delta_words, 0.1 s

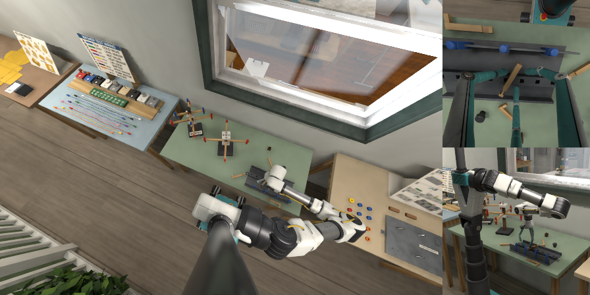R 320 1130 189, 0 100 0, -64 0 76, 46, tips 0 -29 199, 26 15 199, -26 15 199. Base. Camera 1179, 0 92 38, 100 0 0

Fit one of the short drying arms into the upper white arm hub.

R right 2 down 16 tipaway 0 open 1i500500500m500500500 B500500500
